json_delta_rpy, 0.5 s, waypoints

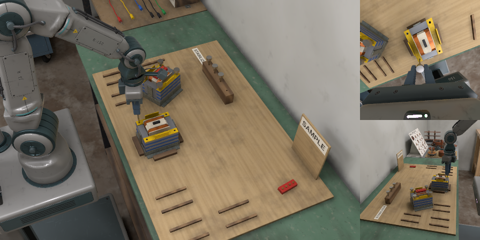R 364 36 161, 0 0 -100, -33 -94 0, 20. Base. Camera 143 -849 1138, 25 61 -76, 92 -39 -1

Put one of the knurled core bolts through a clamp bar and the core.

{"arm": {"position": {"x": 1.4, "y": 0.9, "z": -35.3}, "grip": 0.10}}
